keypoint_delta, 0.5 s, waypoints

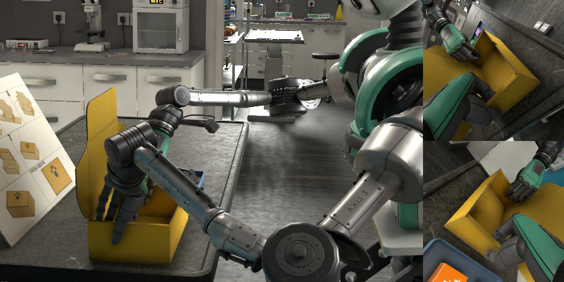R -134 435 1239, -29 96 3, -12 -1 -99, 6, tips 15 30 125, 22 51 126, 4 53 125, -13 53 122, -28 52 110. L -154 432 1028, -32 95 3, -12 -1 -99, 7, tips 15 -33 125, 21 -55 126, 4 -55 126, -12 -55 122, -28 -53 109. Base. Camera 484, 0 25 97, 100 -2 0

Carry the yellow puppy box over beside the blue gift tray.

R501501501502501522497501479t501492500i500520499m500513501r500514500l500513500 L500501500497499482501499518t500508500i500488500m500489500r500489500l500485500 B500500500
